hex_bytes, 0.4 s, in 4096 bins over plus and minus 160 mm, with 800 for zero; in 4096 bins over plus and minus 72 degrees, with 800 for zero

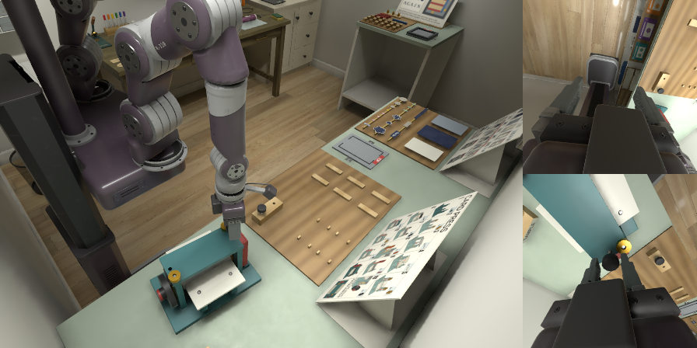R -39 648 484, 3 100 0, -20 0 98, 39. L -76 532 947, 0 100 0, 70 0 -71, 94. Base. Camera 1679, 3 69 72, 100 -5 0

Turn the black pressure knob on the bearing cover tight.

8018147FF7F37FE307953800800800800800800000800800800
